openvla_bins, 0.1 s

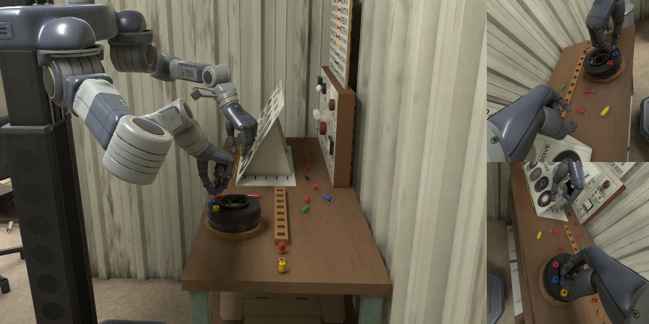R -74 67 1233, 2 94 33, 75 -23 62, 5, tips 16 38 124, 23 57 125, 6 58 125, -10 41 56, -22 41 51. L -13 -32 1441, 1 94 33, -66 -24 71, 10, tips 15 -29 125, 15 -65 126, 6 -43 74, -10 -40 66, -21 -39 60. Base. Camera 583, -1 -94 -33

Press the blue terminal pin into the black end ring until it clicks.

127 129 130 128 128 128 0 128 128 128 128 128 128 128 128 128 128 128 128 128 128 128 128 128 128 128 128 128 29 128 128 128 128 128 128 128 128 128 128 128 128 128 128 128 128 128 128
